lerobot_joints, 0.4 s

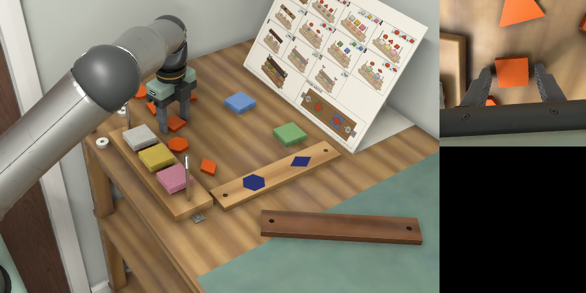R joints 18 50 60 90 -47 67 -54, 574 184 836, 0 0 -100, 96 27 0, 57. Torso joints 398. Camera 90 -766 1662, 41 64 -65, 84 -54 0
{"j1.pos": 18.4, "j2.pos": 50.4, "j3.pos": 59.8, "j4.pos": 90.3, "j5.pos": -46.6, "j6.pos": 67.0, "j7.pos": -54.2, "grip.pos": 52, "t1.pos": 398.0}

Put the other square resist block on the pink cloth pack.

{"j1.pos": 18.3, "j2.pos": 50.5, "j3.pos": 59.6, "j4.pos": 90.5, "j5.pos": -46.7, "j6.pos": 66.8, "j7.pos": -54.1, "grip.pos": 27, "t1.pos": 398.0}
